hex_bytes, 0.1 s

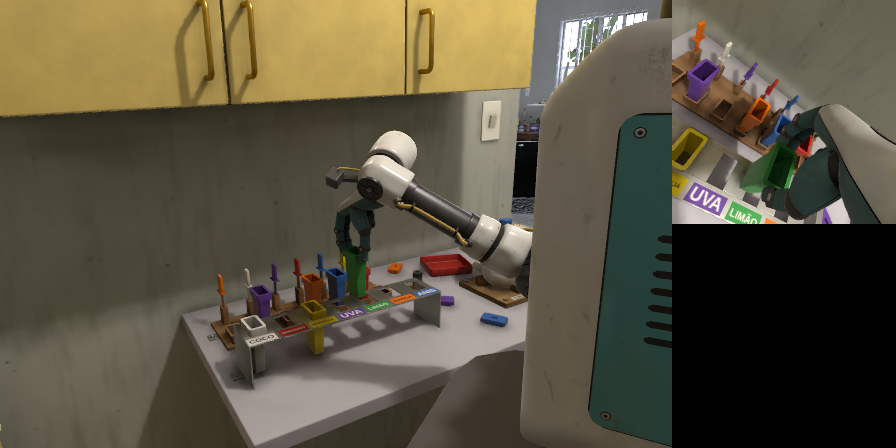R 26 325 909, 0 100 0, -48 0 88, 47, tips 15 16 124, 24 77 126, 7 77 125, -10 42 56, -22 42 51. Base. Camera 517, -1 28 96, 100 3 0

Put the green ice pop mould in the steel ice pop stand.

7C87E4805800800800AA7800800800800800800800800800800800800800800800800800800
